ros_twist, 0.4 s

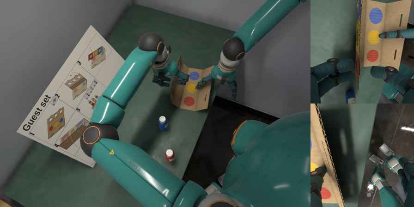R 387 -121 10, -3 13 -99, -76 -65 -6, 126, tips 0 -76 145, 12 73 147, -12 74 147. L 475 29 103, -15 -22 -96, -73 -63 26, 26, tips 0 22 129, 12 -21 130, -12 -21 130. Base. Camera 138 277 828, 39 -18 -90, -57 -82 -8

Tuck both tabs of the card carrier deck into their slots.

right_twist: {linear: {x: 0.000, y: 0.000, z: 0.000}, angular: {x: 0.00, y: 0.00, z: 0.00}}
right_gripper: {position: 0.126}
right_thumb: {thumb_x: 0.000, thumb_y: 0.000, thumb_z: 0.000}
right_index: {index_x: 0.000, index_y: 0.000, index_z: 0.000}
right_middle: {middle_x: 0.000, middle_y: 0.000, middle_z: 0.000}
left_twist: {linear: {x: -0.052, y: -0.043, z: -0.017}, angular: {x: -0.03, y: -0.05, z: 0.00}}
left_gripper: {position: 0.026}
left_thumb: {thumb_x: 0.000, thumb_y: 0.000, thumb_z: 0.000}
left_index: {index_x: 0.000, index_y: 0.000, index_z: 0.000}
left_middle: {middle_x: 0.000, middle_y: 0.000, middle_z: 0.000}
cmd_vel: {linear: {x: 0.000, y: 0.000}, angular: {z: 0.000}}
